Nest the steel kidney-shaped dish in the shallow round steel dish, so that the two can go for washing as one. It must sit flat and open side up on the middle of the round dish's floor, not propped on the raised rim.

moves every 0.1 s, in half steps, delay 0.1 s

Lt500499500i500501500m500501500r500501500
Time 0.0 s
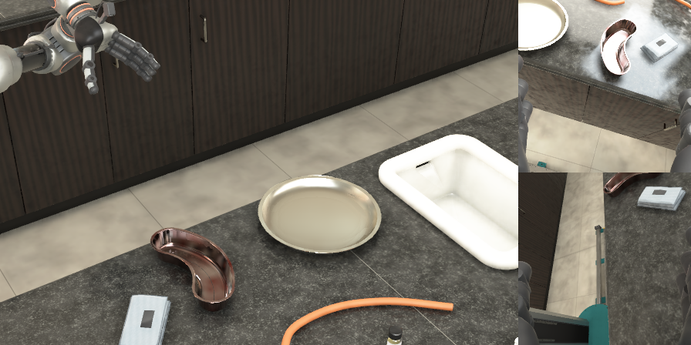C536 R363720488560544566551542425126t500425645i523574647m500574647r477574647e262738477 L430722634556554437431488429126t500576645i523426647m500426647r477426647e376753721

L507504492502500502500t500494500i500506500m500506500r500506500
L517510477504502502500t500488500i500512500m500512500r500512500
L530520458508504504500t500496502i500502501m500502501r500502501
L540528439512506507500t500488503i500505502m500505502r500505502
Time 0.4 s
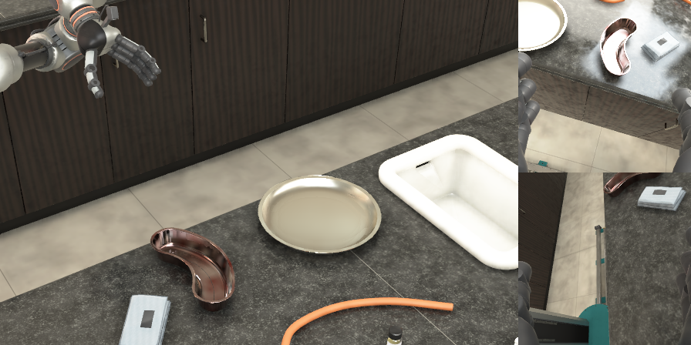C536 R363720489560544566551542425126t500425645i523574647m500574647r477574647e262738477 L432724631555556438430489429116t500568645i523435647m500435647r477435647e378751721

L550534429515506509500t500499499i500503499m500503499r500503499e581448477
L553536423517506509500t500500498i500502499m500502499r500502499e590448466
L553536421516506507500t500502498i500501499m500501499r500501499e590446456
L553536421516506507500t500499499i500499499m500499499r500499499
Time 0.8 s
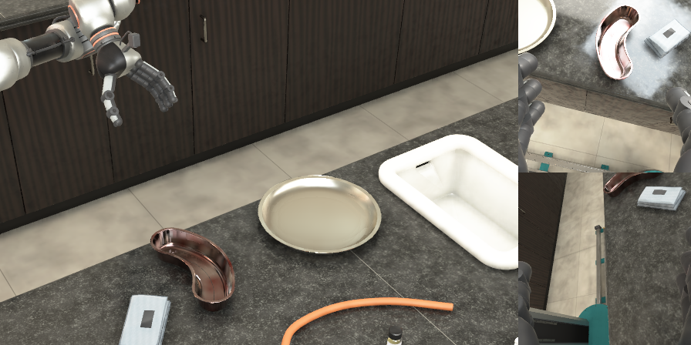C536 R363720488560544566551542425126t500425645i523574647m500574647r477574647e262738477 L443731615547567442427493432111t500565646i523437647m500437647r477437647e395740717

L553538423515506509500t500492502i500505501m500505501r500505501
L553540423515506509500t500499500i500502500m500502500r500502500
L553544423516508507500t500495501i500503501m500503501r500503501
L552548425516508507500t500489501i500505501m500505501r500505501
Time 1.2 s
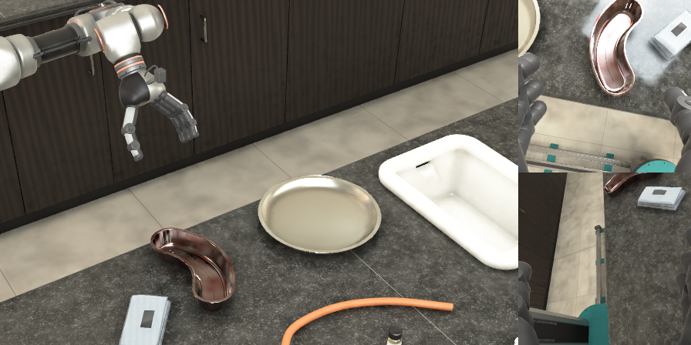C536 R363720488560544566551542425126t500425645i523574647m500574647r477574647e262738477 L455740598540576449424495435106t500562646i523439647m500439647r477439647e413729705

L550554429514506507500t500499500i500500499m500500499r500500499
L548560433514506507500t500496500i500502500m500502500r500502500
L544566437514506507500t500507498i500496499m500496499r500496499
L541572441512504507500
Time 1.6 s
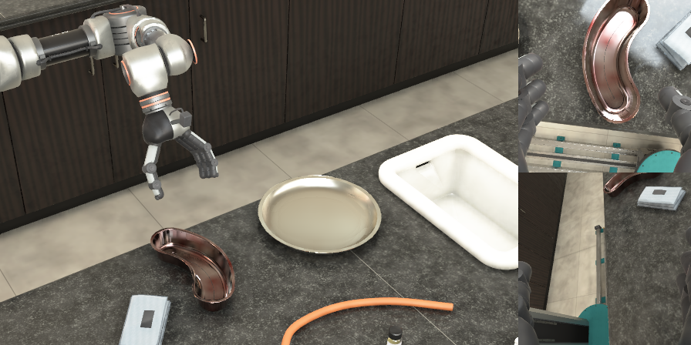C536 R363720488560544566551542425126t500425645i523574647m500574647r477574647e262738477 L467755581531585457421498439100t500558646i523441647m500441647r477441647e428722685

L537574446512504505500
L533572452510506505500
L526558464508504504500
L519540475506502502500
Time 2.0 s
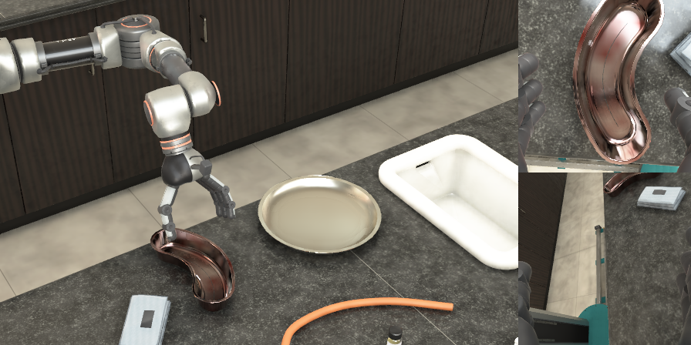C536 R363720488560544566551542425126t500425645i523574647m500574647r477574647e262738477 L473769572525589463419499442107t500563645i523438647m500438647r477438647e434722674

Re502500500 L509522487e507494480
L502508496
L500500500500500500500
hold
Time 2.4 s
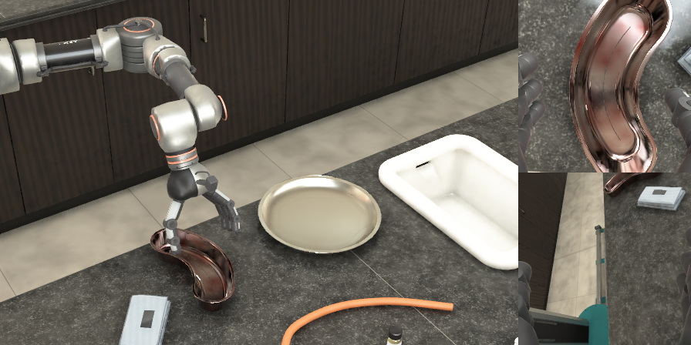C536 R363720488560544566551542425126t500425645i523574647m500574647r477574647e262738477 L475773569525590465418500442108t500563645i523438647m500438647r477438647e436721669

Lt500499500
L502512498t500494500i500505500m500505500r500505500
L504530494
L504544494t500496500
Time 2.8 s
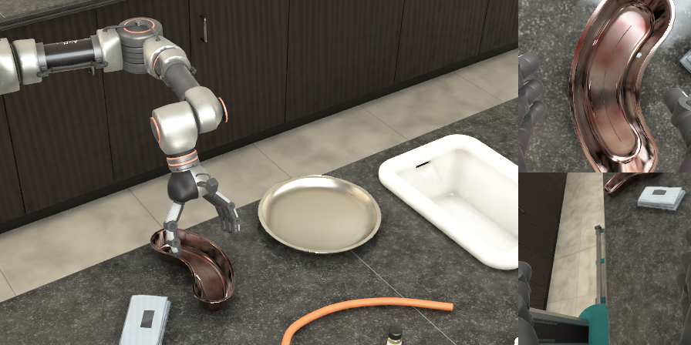C536 R363720488560544566551542425126t500425645i523574647m500574647r477574647e262738477 L475775569525590465418500442103t500561645i523440647m500440647r477440647e436721669

L502552496t500498500i500504500m500504500r500504500
L500550498
L500542500t500501500i500501500m500500499r500500499
L500528502t500496501i500503500m500503500r500503500
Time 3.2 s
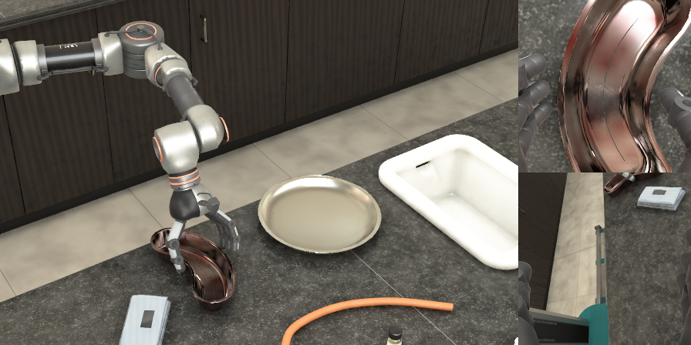C536 R363720488560544566551542425126t500425645i523574647m500574647r477574647e262738477 L476786568524591465418500442096t500558645i523445647m500445647r477445647e437723667

Lt500499500i500501500m500501500r500501500
L500502500t500496500i500502500m500503500r500503500
Lt500500499i500499500m500499500r500499500
Li500501500m500501500r500501500
Lt500497500i500505500m500506500r500506500
Lt500495500m500505500r500505500
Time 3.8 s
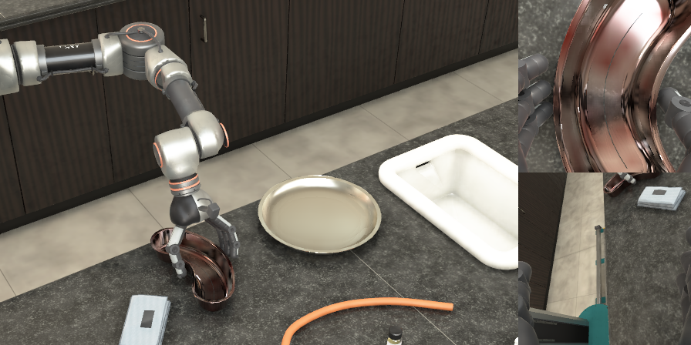C536 R363720488560544566551542425126t500425645i523574647m500574647r477574647e262738477 L476788568525590465418500442093t500556645i523446647m500446646r477446646e437724667

Li500505500m500506500r500506500
Li500505500m500506500r500506500
Lt500497500i500505500
Lt500497500i500505500m500505500r500505500
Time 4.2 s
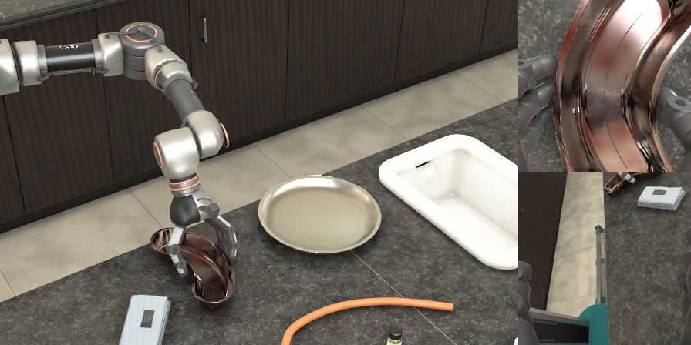C536 R363720488560544566551542425126t500425645i523574647m500574647r477574647e262738477 L476788568525590465418500442081t500552645i523452647m500454646r477454646e437724667

Lt500496500i500505500m500505500r500505500
Lt500496500i500505500m500505500r500505500
Lt500499500i500501500m500501500r500505500
Lt500501500r500505500
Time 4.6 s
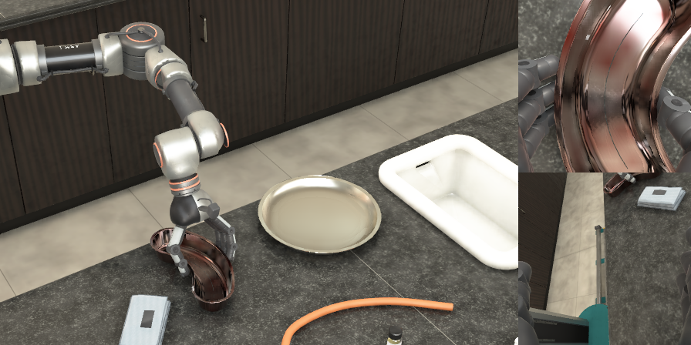C536 R363720488560544566551542425126t500425645i523574647m500574647r477574647e262738477 L476788568525590465418500442075t500550645i523456647m500457646r477459646e437724667

Li500499500r500505500
Lr500501500
Lt500493500i500503500m500503500r500501500
Lt500487500i500505500m500505500r500503500
Lt500484500i500507500m500507500r500506500
hold
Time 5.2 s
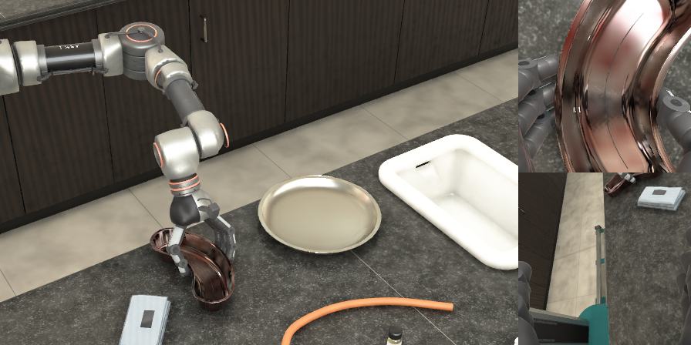C536 R363720488560544566551542425126t500425645i523574647m500574647r477574647e262738477 L476788568525590465418500442073t500548645i523456647m500457646r477461647e437724667

L500488500i500508499m500509499r500508499
L500468500t500488499i500509499
L502446502r500509499
L504426504
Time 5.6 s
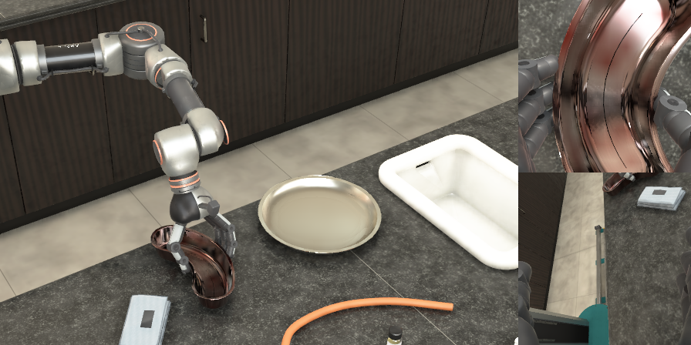C536 R363720488560544566551542425126t500425645i523574647m500574647r477574647e262738477 L476785568525590465418500442071t500546645i523456647m500457646r477461647e436723667

L523432519500496500500
L550452537500490500500
L571476552500486500500
L580490559500484500500
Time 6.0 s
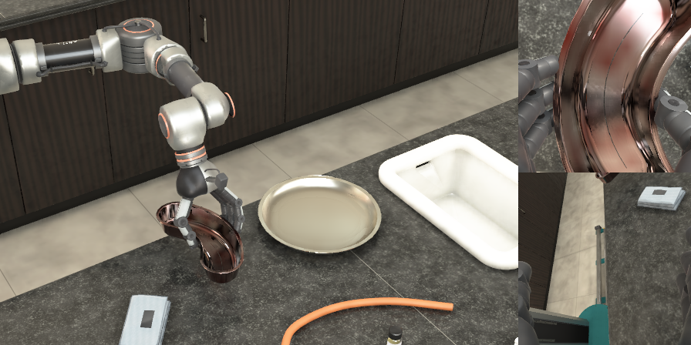C536 R363720488560544566551542425126t500425645i523574647m500574647r477574647e262738477 L481772572526590466420500440071t500547645i523457646m500458646r477462647e436722669

L582498563500482500500
L582500563500482500500
L582500563500484498500
L584500561500484498500
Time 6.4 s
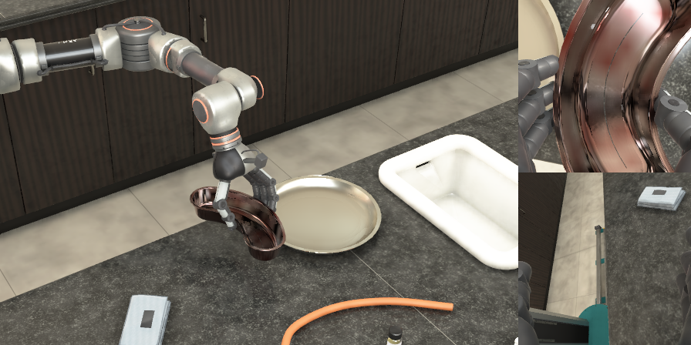C536 R363720488560544566551542425126t500425645i523574647m500574647r477574647e262738477 L499771586529591469429499430071t500547645i523457646m500458646r477462647e435722672

L584500561500482498500
Re502500500 L584502561502482498500e507494482
L584500561502482498500e508492473
L584498563500482498500
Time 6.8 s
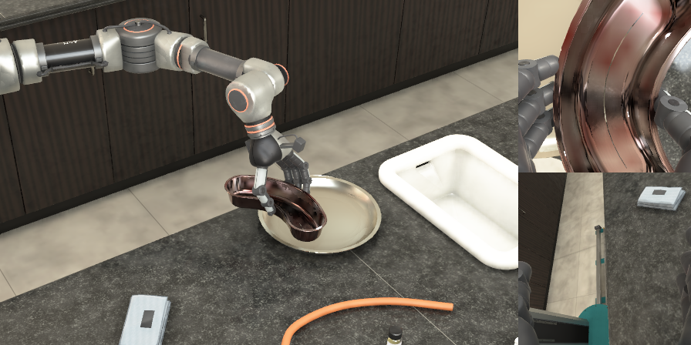C536 R363720488560544566551542425126t500425645i523574647m500574647r477574647e262738477 L520771602534591474439500421071t500547645i523457646m500458646r477462647e436721668

L578506559500484498500
L571516552500486498500
L550526537502490498500
L525530517502494498500
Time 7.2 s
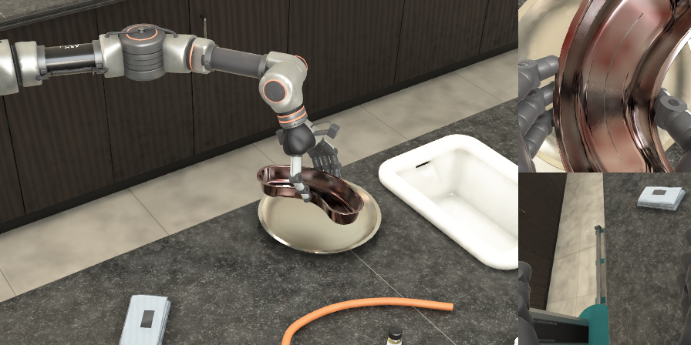C536 R363720489560544566551542425126t500425645i523574647m500574647r477574647e262738477 L535773613536590477448499415071t500547645i523457646m500458646r477462647e438722660

L508524504
hold
hold
hold
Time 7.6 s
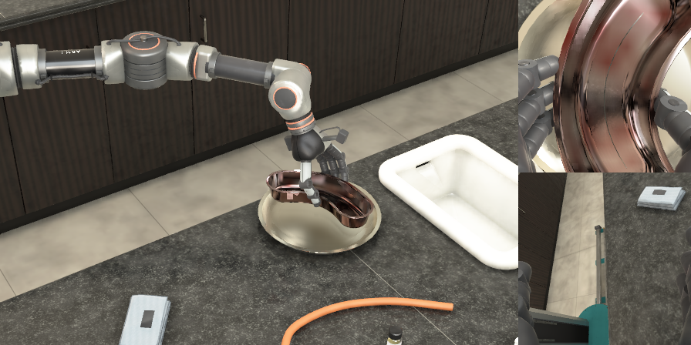C536 R363720488560544566551542425126t500425645i523574647m500574647r477574647e262738477 L539778615537590479450500414071t500547645i523457646m500458646r477462647e439724657

L498502500
L498516500
L500530500502500500500
L500534500
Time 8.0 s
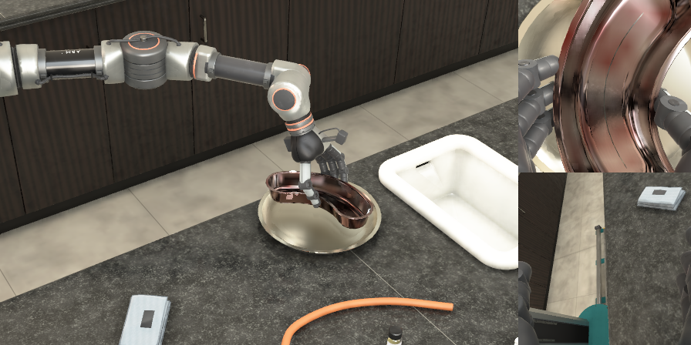C536 R363720488560544566551542425126t500425645i523574647m500574647r477574647e262738477 L538780615537590479450501413071t500547645i523457646m500458646r477462647e439725657

L500532500502500500500
L500524500
L500516500
L500508502
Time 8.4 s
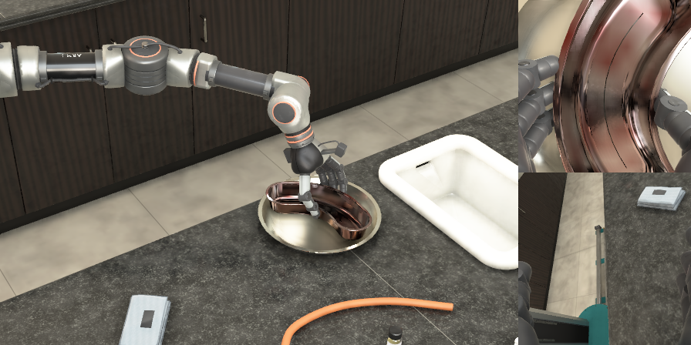C536 R363720488560544566551542425126t500425645i523574647m500574647r477574647e262738477 L539786615537591480450502414071t500547645i523457646m500458646r477462647e439727656

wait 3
Lt500494500i500504500m500504500r500504500
Lt500501500i500500501m500501500r500501500
Li500499500m500499500r500499500
Lt500501500i500499500m500498500r500498500
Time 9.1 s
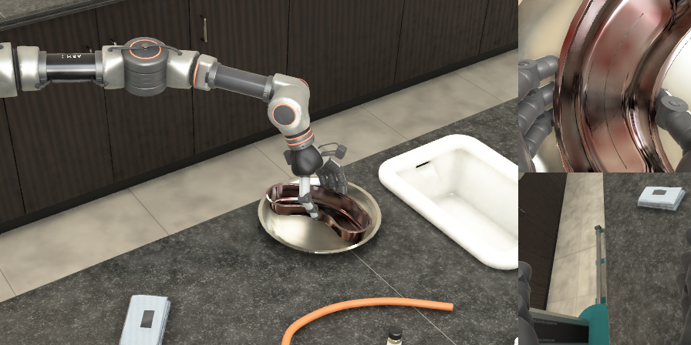C536 R363720488560544566551542425126t500425645i523574647m500574647r477574647e262738477 L539787615537591480450502413074t500548644i523455647m500457646r477461647e439728656

Lt500502500i500498500m500498500r500498500
Lt500503500i500497500m500497500r500497500
Lt500509500i500492500m500492500r500488500
Lt500511500i500489500m500488500r500484500
Lt500508500
hold
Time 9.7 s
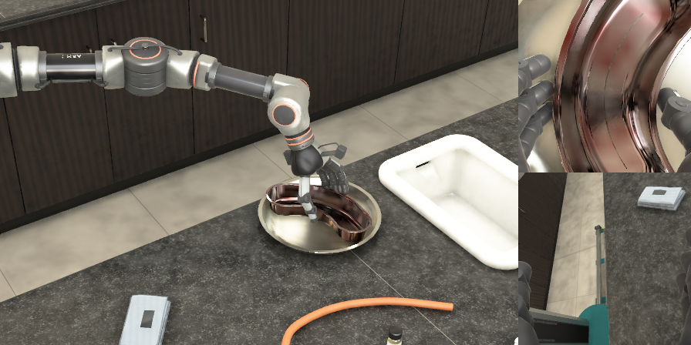C536 R363720488560544566551542425126t500425645i523574647m500574647r477574647e262738477 L539787615537591480450502413092t500557645i523446647m500447647r477447647e439728656

Lt500501500
hold
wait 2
L500492500
L500474500
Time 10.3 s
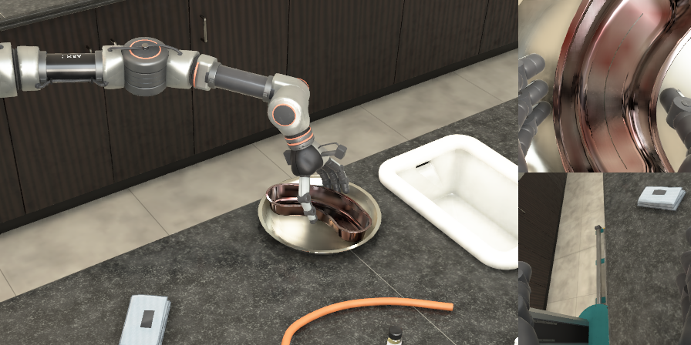C536 R363720488560544566551542425126t500425645i523574647m500574647r477574647e262738477 L539787615537591480450502413098t500558645i523443647m500443647r477443647e439727656

L498452500
L496434500
L488424505500498498500
L475418512498498496500
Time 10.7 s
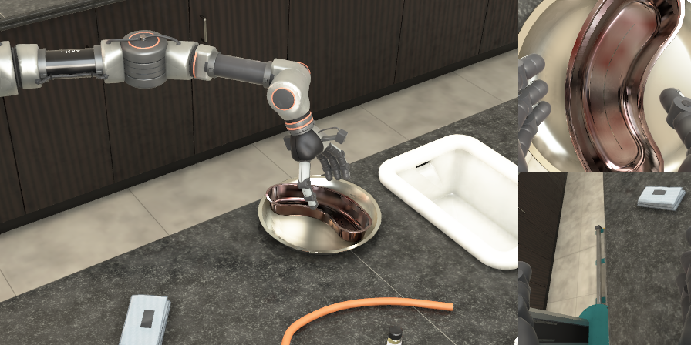C536 R363720488560544566551542425126t500425645i523574647m500574647r477574647e262738477 L537773616538590480450502413098t500559645i523443647m500443647r477443647e439722660

L463420520496496496500
L457424525494496496500
L463438520494496496500
L475456514
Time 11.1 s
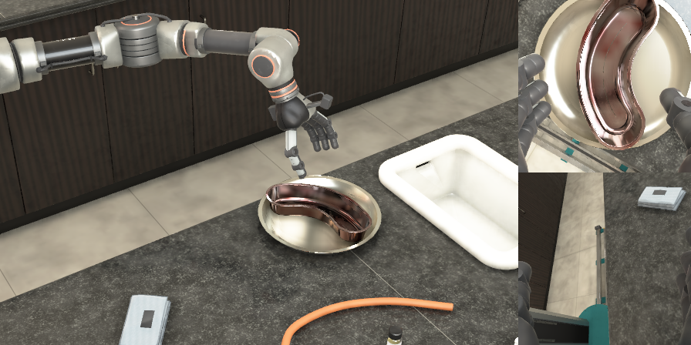C536 R363720489560544566551542425126t500425645i523574647m500574647r477574647e262738477 L529757620542588478453500412098t500559645i523443647m500443647r477443647e434720674

L486474507498500500500
L494492502500500500500
L500500500
hold
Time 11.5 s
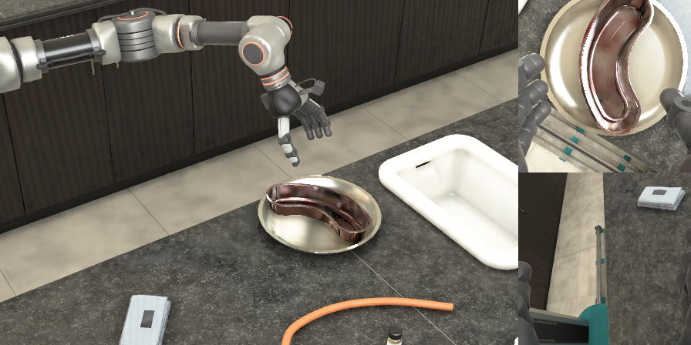C536 R363720488560544566551542425126t500425645i523574647m500574647r477574647e262738477 L527754621543588478453500412098t500559645i523443647m500443647r477443647e433720676

hold
hold
hold
hold
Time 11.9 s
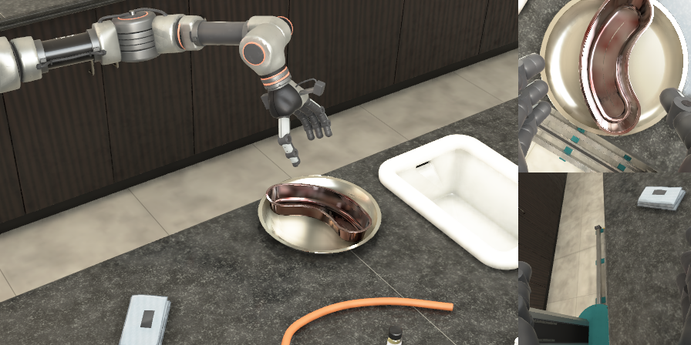C536 R363720488560544566551542425126t500425645i523574647m500574647r477574647e262738477 L527754621543588478453500412098t500559645i523443647m500443647r477443647e433720676

hold
hold
hold
hold
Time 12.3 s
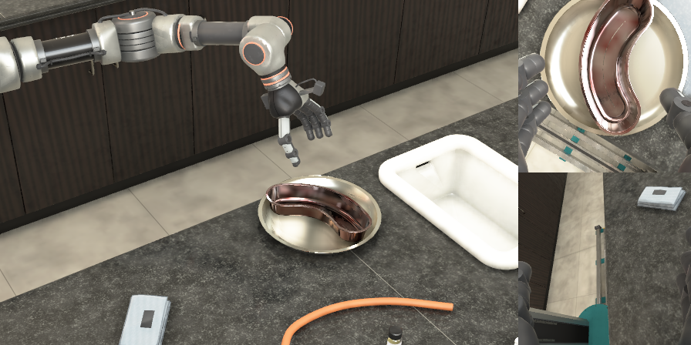C536 R363720488560544566551542425126t500425645i523574647m500574647r477574647e262738477 L527754621543588478453500412098t500559645i523443647m500443647r477443647e433720676

done
